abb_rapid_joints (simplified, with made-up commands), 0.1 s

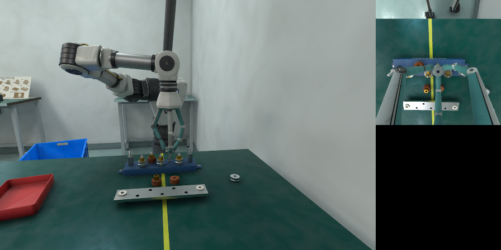R joints 138 41 -107 112 110 -85 20, 632 -150 76, 0 0 -100, 69 72 0, 25, tips 0 -20 199, 15 9 199, -16 9 199. Torso joints 119. Base. Camera 1295 -349 329, -90 37 -24, 38 93 0
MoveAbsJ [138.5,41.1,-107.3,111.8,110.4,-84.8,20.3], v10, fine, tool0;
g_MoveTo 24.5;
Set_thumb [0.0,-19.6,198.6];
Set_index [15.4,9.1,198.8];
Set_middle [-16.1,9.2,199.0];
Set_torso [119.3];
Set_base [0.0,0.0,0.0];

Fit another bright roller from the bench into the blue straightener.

MoveAbsJ [138.1,41.1,-107.4,111.9,110.1,-84.5,20.4], v30, fine, tool0;
g_MoveTo 9.7;
Set_thumb [0.0,-10.8,196.3];
Set_index [2.9,2.8,193.9];
Set_middle [-3.1,1.5,194.2];
